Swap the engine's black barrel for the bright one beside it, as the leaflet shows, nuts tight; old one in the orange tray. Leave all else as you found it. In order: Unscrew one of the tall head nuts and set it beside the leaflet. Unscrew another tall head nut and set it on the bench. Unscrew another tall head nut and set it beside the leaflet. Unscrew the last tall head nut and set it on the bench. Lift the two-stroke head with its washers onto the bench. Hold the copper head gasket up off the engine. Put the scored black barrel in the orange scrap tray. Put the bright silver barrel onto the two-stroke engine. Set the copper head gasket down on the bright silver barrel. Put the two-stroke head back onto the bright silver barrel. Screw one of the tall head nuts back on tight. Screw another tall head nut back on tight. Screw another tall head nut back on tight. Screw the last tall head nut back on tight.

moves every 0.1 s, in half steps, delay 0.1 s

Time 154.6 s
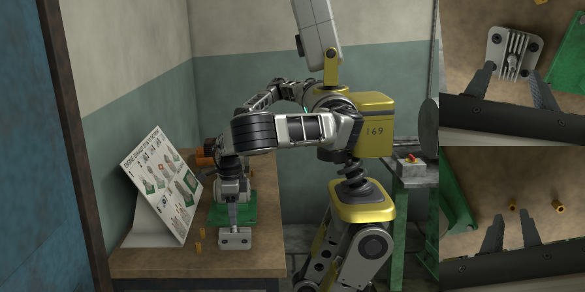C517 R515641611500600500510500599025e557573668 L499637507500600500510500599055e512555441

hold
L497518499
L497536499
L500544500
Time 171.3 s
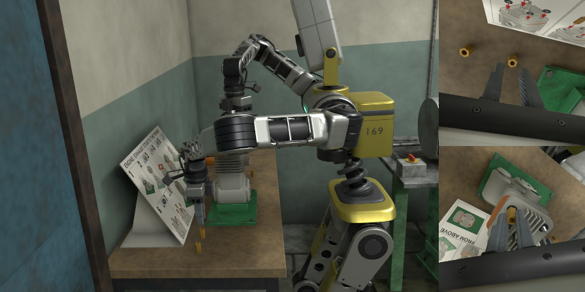C517 R507591568500600500555500416013e533525635 L474641515500600500510500599025e503559454

R502502499502614499500
R502502499499614498500e524466477
R502502499499614498500
R502502499500614500500
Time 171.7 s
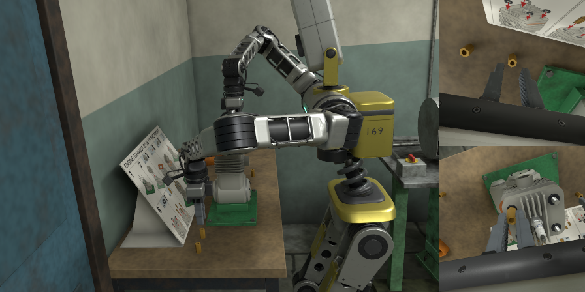C517 R507591568500600499474499403013e538518631 L474641515500600500510500599025e503559454

R502502499500614500500
R502502499499612498500e514478480
R502502499499598498500
R502502499499576498510
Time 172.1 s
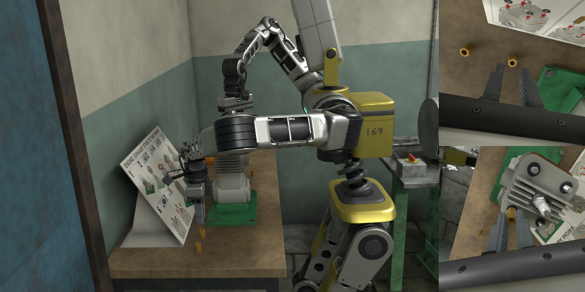C517 R507591568499600500411499454013e542512626 L474640515500600500510500599025e503559454

R502502499502542499500
R500500500500516500500
R498500501
R498500501500492500500
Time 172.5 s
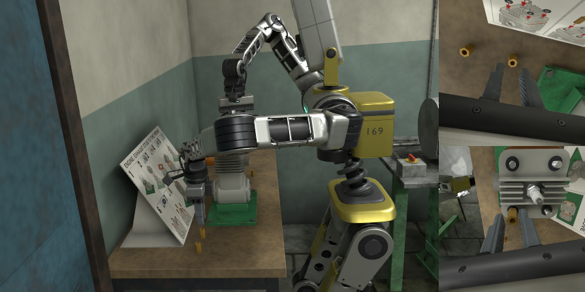C517 R507591568500600500401500489023e544509624 L474641515500600500510500599025e503559454

R500500500500458500500
R500500500500420500500
R500500500500398500500
R500500500500390500500
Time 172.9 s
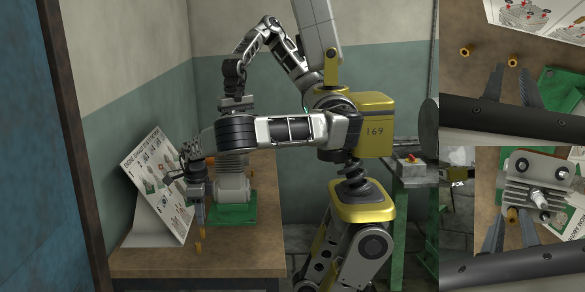C517 R507591568500600500408500460023e542512627 L474640515500600500510500599025e503559454

R499500498500386500500
R500500500500386500500
R500500500500386500500
R500500500500386500500e480532517
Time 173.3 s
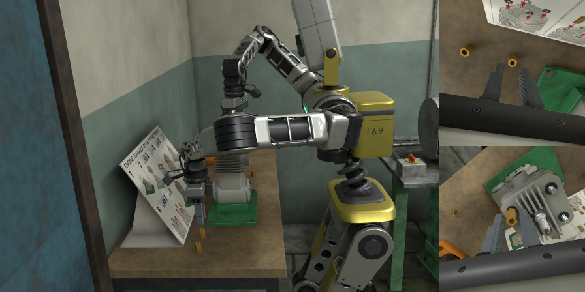C517 R507591568500600500467500406023e536520632 L474640515500600500510500599025e503559454

R500500500498386501500
R500500500498386501500
R500502500500386500500e482528510
R500502500500386500500
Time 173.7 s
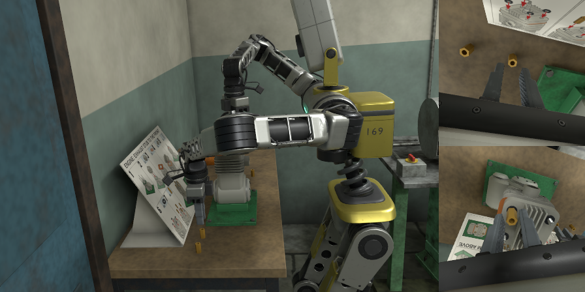C517 R507591568500600499548499412023e532527636 L474640515500600500510500599025e503559454

R500500500500386500500
R500500500500386500500e485528507
R500500500500386500500
R500500500500386500500
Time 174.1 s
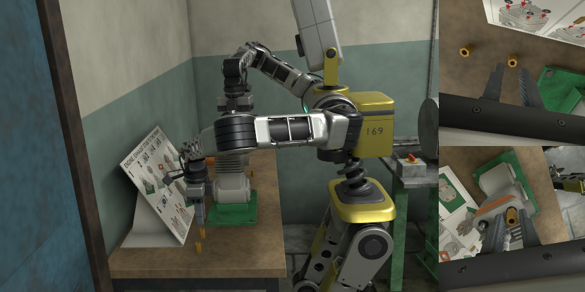C517 R507591568500600500597500476023e528533637 L474641515500600500510500599025e503559454

R500500500500386500500e489524504
R500500500500386500500
R500500500500386500500
R500500500500386500500e488524502
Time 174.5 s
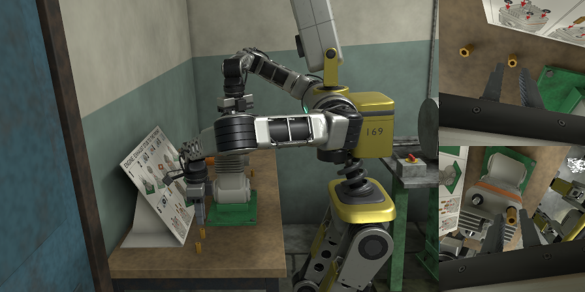C517 R507591568500600500583500556023e526539638 L474641515500600500510500599025e503559454

R500500500500384500500
R500500500500384500500
R500502500500386500500e490524501
R500502500500390500500
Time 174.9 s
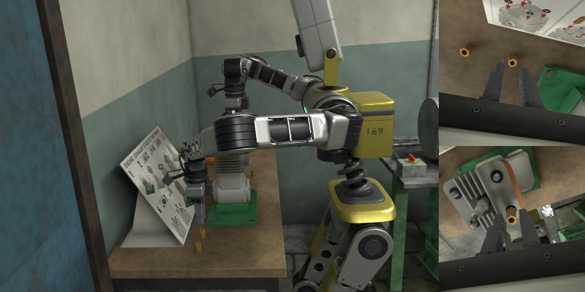C517 R507591568500600500513500599023e523544638 L474640515500600500510500599025e503559454

R500500500500404500500
R500500500500424500500
R500500500500456500500
R500500500500484500500
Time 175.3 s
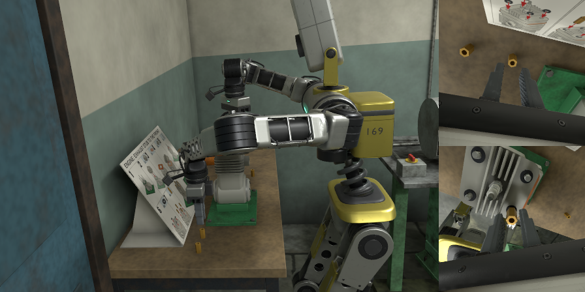C517 R507591568500600500446500584023e521549638 L474641515500600500510500599025e503559454

hold
R500500500500500500500
R500500500500500500483
hold
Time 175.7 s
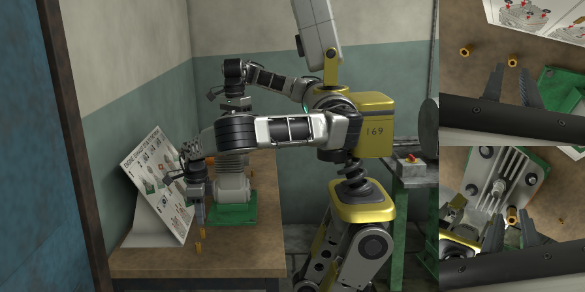C517 R507591568500600500440500580022e521549638 L474641515500600500510500599025e503559454

hold
hold
R500500500500508500500e503494501
R500500500500540500500e506484500
R500500500500578500500
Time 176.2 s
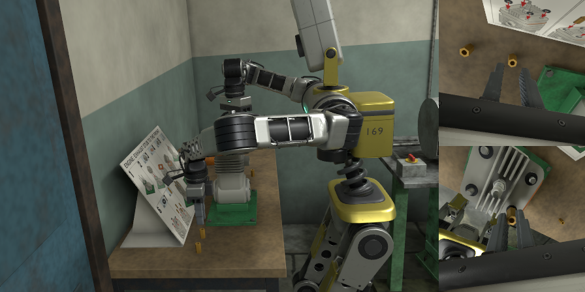C517 R507591568500600500442500581013e521549638 L474640515500600500510500599025e503559454

R500500500500602500500
R500500500500612500500
R500500500500614500500e513470500
R500500500500614500500
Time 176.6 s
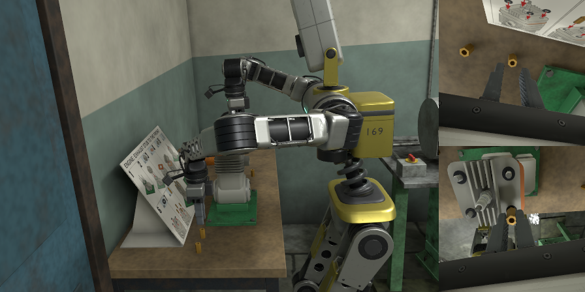C517 R507591568500600500505500600013e523545638 L474641515500600500510500599025e503559454

R500500500500614500500
R500500500499614498500
R500500500499614498500e514472497
R500500500500614500500
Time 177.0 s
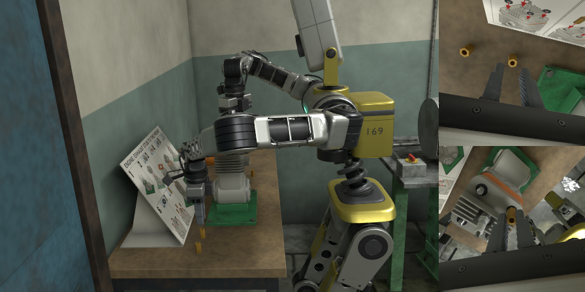C517 R507591568500600500577500563013e525540638 L474641515500600500510500599025e503559454

R500500500500614500500
R500500500500614500500
R501500502502614499500e515470493
R501500502502616499500
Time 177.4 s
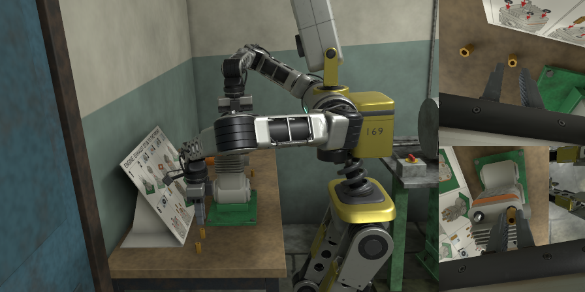C517 R507591568500600499599500485013e528534637 L474641515500600500510500599025e503559454

R503500501500616500500
R503500501500614500500e518468490
R502500499502614499500
R502500499501614497500
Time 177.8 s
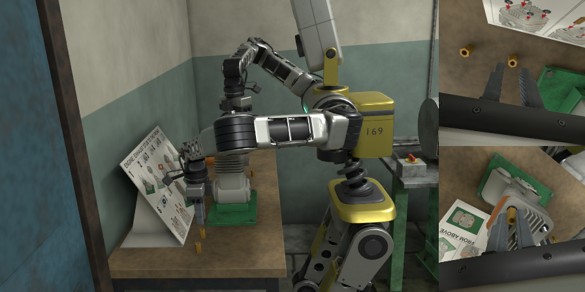C517 R507591568500600499555500416013e531528636 L474641515500600500510500599025e503559454

R502500499499614498500e522466484
R502500499500614500500
R502500499502614499500
R502500499500614500500
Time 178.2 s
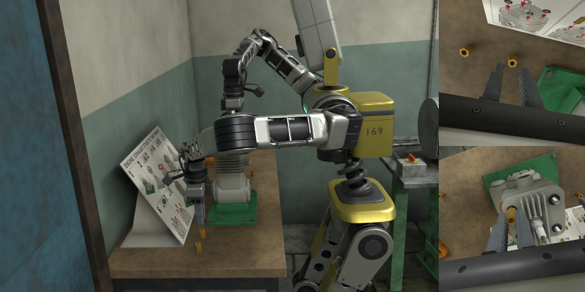C517 R507591568500600499474499403013e536521633 L474641515500600500510500599025e503559454

R502500499500614500500e525464475
R502500499499612498500
R502500499499596498500
R502500499499576498510
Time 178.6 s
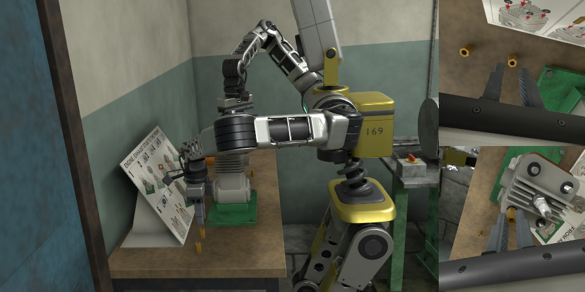C517 R507591568500600499411499454013e541513628 L474640515500600500510500599025e503559454

R502500499502544499500
R500500500502508499500
R498500501500460500500
R498500501500422500500
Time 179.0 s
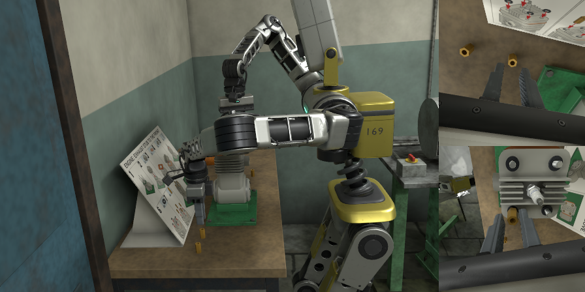C517 R507591568500600500401500487023e543510625 L474640515500600500510500599025e503559454

R500500500500398500500
R500500500500388500500e477532525
R500500500500386500500
R500500500500386500500
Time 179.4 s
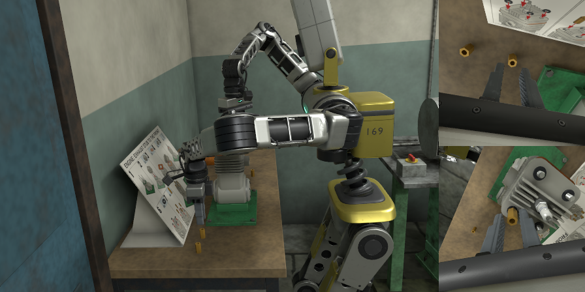C517 R507591568500600500431500427023e538517630 L474641515500600500510500599025e503559454

R500500500500386500500
R500500500500386500500e482530515
R500500500500386500500
R500500500500386500500
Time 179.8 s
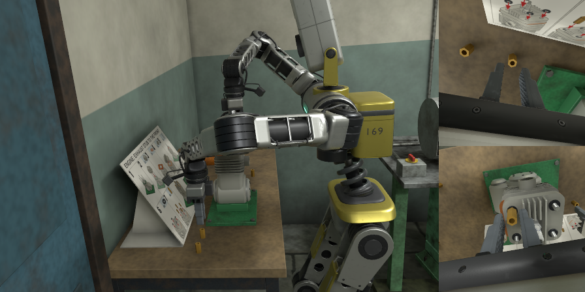C517 R507591568500600500508500400023e534524634 L474641515500600500510500599025e503559454

R500500500500386500500e483530512
R500500500500386500500
R500500500500386500500
R500500500499386498500e485528507
